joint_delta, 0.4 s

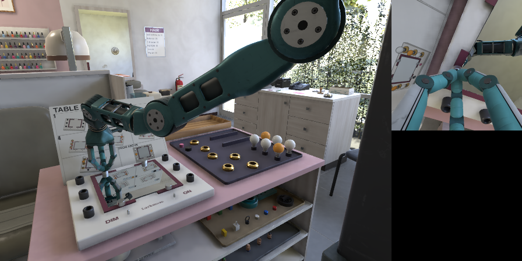R joints -31 53 45 -24 -65 -142, 628 282 62, 1 0 -100, -100 6 -1, 0, tips 0 -6 153, 6 3 153, -6 4 152. Torso joints 696. Base. Camera -177 359 427, 82 -48 -30, -51 -86 -2

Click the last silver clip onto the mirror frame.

R500497521504482492507t500515491i481489487m516491489 B500500500
